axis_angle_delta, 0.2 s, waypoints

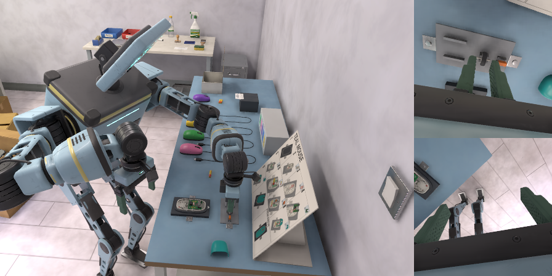R 464 -249 1052, 0 0 -100, 0 -100 0, 110. L 633 43 866, 0 1 -100, 47 -88 -1, 22. Base. Camera 970 -716 1699, -43 72 -54, 85 53 3

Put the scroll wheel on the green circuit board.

right position: 0.0 0.0 0.0
left position: 0.0 -0.1 -0.9; rotation: -0.28 -0.12 0.95 0.2
base: 0.0 0.0 0.0
